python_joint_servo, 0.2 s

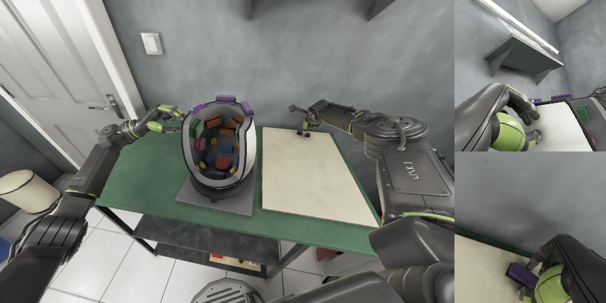R joints 94 48 -121 42 80 -42 52, 645 -579 28, 5 -6 -100, 73 -68 8, 12, tips 15 27 124, 15 66 125, 6 44 74, -10 40 66, -21 39 59. L joints 57 20 -34 62 141 -70 -54, 548 20 232, -27 -91 -32, -32 40 -86, 12, tips 15 -33 125, 24 -60 125, 6 -60 125, -10 -40 66, -21 -39 59. Torso joints 431. Base. Camera 105 -22 500, 71 -18 -68, -24 -97 0
right.servo_j([1.644, 0.830, -2.111, 0.737, 1.397, -0.738, 0.903])
right.gripper.move(0.012)
right.move_thumb(0.015, 0.027, 0.124)
right.move_index(0.015, 0.066, 0.125)
right.move_middle(0.006, 0.044, 0.074)
right.move_ring(-0.010, 0.040, 0.066)
right.move_little(-0.021, 0.039, 0.059)
left.servo_j([0.998, 0.347, -0.598, 1.077, 2.468, -1.221, -0.943])
left.gripper.move(0.012)
left.move_thumb(0.015, -0.033, 0.125)
left.move_index(0.024, -0.060, 0.125)
left.move_middle(0.006, -0.060, 0.125)
left.move_ring(-0.010, -0.040, 0.066)
left.move_little(-0.021, -0.039, 0.059)
torso.move(0.431)
base.move(0.000, 0.000, 0.000)

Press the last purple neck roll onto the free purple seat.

right.servo_j([1.643, 0.830, -2.110, 0.736, 1.396, -0.737, 0.904])
right.gripper.move(0.009)
right.move_thumb(0.015, 0.030, 0.124)
right.move_index(0.015, 0.064, 0.125)
right.move_middle(0.005, 0.044, 0.074)
left.move_thumb(0.015, -0.033, 0.124)
left.move_ring(-0.010, -0.040, 0.067)
